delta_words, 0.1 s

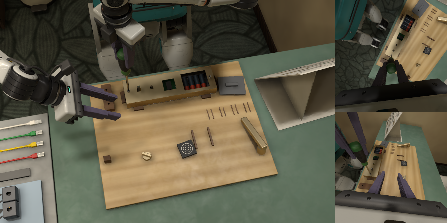R -119 925 477, 69 71 15, 21 0 -98, 46. L -92 884 602, 2 100 1, 74 -1 -67, 29. Base. Camera 1904, 2 89 45, 100 -3 0

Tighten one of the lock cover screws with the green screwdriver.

R right 0 tipaway 0 L up 3 ccw 17 close 10
